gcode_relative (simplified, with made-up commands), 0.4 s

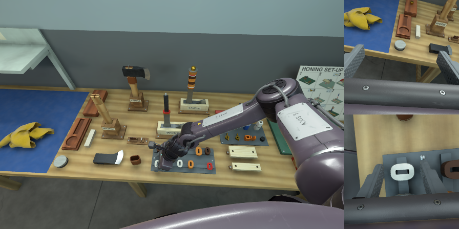R 414 -9 27, 12 45 -89, 96 -28 -1, 54. L 265 542 305, 88 -24 -42, -22 -97 10, 110. Base. Head -13 52. Camera 127 -14 760, 60 -14 -79, -22 -97 0

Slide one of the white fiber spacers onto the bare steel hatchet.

T1 G91 G1 X-0.4 Y0.0 Z0.3 A0.0 B0.0 C0.2 S30.3
